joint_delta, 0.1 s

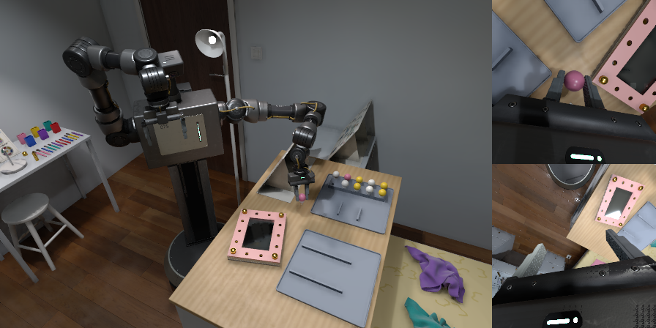R joints 164 4 -121 98 -52 69 -172, 384 -50 552, 0 0 -100, 0 100 0, 110. L joints 37 80 -40 127 -78 -18 -56, 397 466 130, 29 -4 -96, -11 -99 0, 33. Torso joints 725. Base. Camera 1365 -7 1100, -79 18 -59, 27 96 -6

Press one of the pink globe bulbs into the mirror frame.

R498501502502499498501500 L655415370498441479566490 B500500500
